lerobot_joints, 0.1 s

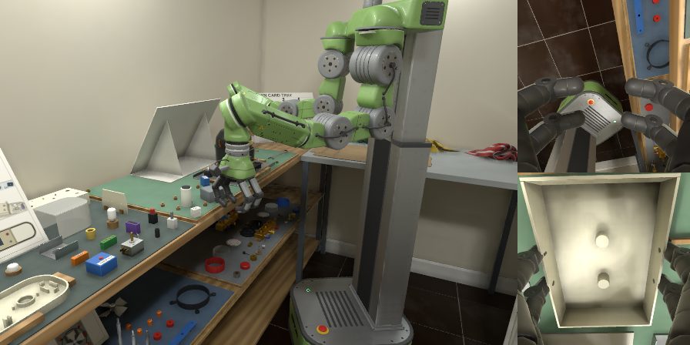R joints 37 6 61 43 125 141 -61, 471 -489 869, 0 -1 -100, -86 51 0, 110, tips 19 -64 148, 18 62 147, -18 62 147, -18 -64 147. L joints 26 -5 77 37 127 141 -125, 495 389 884, 1 -2 -100, 71 -71 2, 35, tips 18 26 131, 18 -25 131, -18 -26 131, -18 25 130. Torso joints 668. Base. Camera 525 1252 1248, -10 -95 -29, -100 9 2
{"right_j1.pos": 36.7, "right_j2.pos": 5.6, "right_j3.pos": 61.1, "right_j4.pos": 42.9, "right_j5.pos": 125.4, "right_j6.pos": 140.7, "right_j7.pos": -60.5, "right_grip.pos": 87, "right_thumb_x.pos": 18.5, "right_thumb_y.pos": -64.1, "right_thumb_z.pos": 147.7, "right_index_x.pos": 18.4, "right_index_y.pos": 62.0, "right_index_z.pos": 147.3, "right_middle_x.pos": -18.4, "right_middle_y.pos": 62.0, "right_middle_z.pos": 147.1, "right_ring_x.pos": -18.4, "right_ring_y.pos": -63.7, "right_ring_z.pos": 147.2, "left_j1.pos": 25.8, "left_j2.pos": -5.3, "left_j3.pos": 77.3, "left_j4.pos": 37.3, "left_j5.pos": 127.3, "left_j6.pos": 140.6, "left_j7.pos": -124.7, "left_grip.pos": 28, "left_thumb_x.pos": 18.4, "left_thumb_y.pos": 25.9, "left_thumb_z.pos": 130.9, "left_index_x.pos": 18.4, "left_index_y.pos": -25.1, "left_index_z.pos": 130.6, "left_middle_x.pos": -18.4, "left_middle_y.pos": -25.7, "left_middle_z.pos": 130.6, "left_ring_x.pos": -18.4, "left_ring_y.pos": 25.4, "left_ring_z.pos": 130.4, "t1.pos": 667.7, "forward.pos": 0.0, "left.pos": 0.0, "turn_left.pos": 0.0}

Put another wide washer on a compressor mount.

{"right_j1.pos": 36.6, "right_j2.pos": 5.3, "right_j3.pos": 60.5, "right_j4.pos": 43.1, "right_j5.pos": 125.6, "right_j6.pos": 140.0, "right_j7.pos": -60.4, "right_grip.pos": 75, "right_thumb_x.pos": 18.5, "right_thumb_y.pos": -40.8, "right_thumb_z.pos": 150.1, "right_index_x.pos": 18.4, "right_index_y.pos": 26.2, "right_index_z.pos": 148.2, "right_middle_x.pos": -18.4, "right_middle_y.pos": 25.8, "right_middle_z.pos": 148.2, "right_ring_x.pos": -18.4, "right_ring_y.pos": -24.3, "right_ring_z.pos": 147.9, "left_j1.pos": 25.8, "left_j2.pos": -5.3, "left_j3.pos": 77.3, "left_j4.pos": 37.4, "left_j5.pos": 127.3, "left_j6.pos": 140.5, "left_j7.pos": -124.7, "left_grip.pos": 28, "left_thumb_x.pos": 18.4, "left_thumb_y.pos": 25.8, "left_thumb_z.pos": 130.9, "left_index_x.pos": 18.4, "left_index_y.pos": -25.3, "left_index_z.pos": 130.7, "left_middle_x.pos": -18.4, "left_middle_y.pos": -25.8, "left_middle_z.pos": 130.5, "left_ring_x.pos": -18.4, "left_ring_y.pos": 25.0, "left_ring_z.pos": 130.9, "t1.pos": 667.8, "forward.pos": 0.0, "left.pos": 0.0, "turn_left.pos": 0.0}
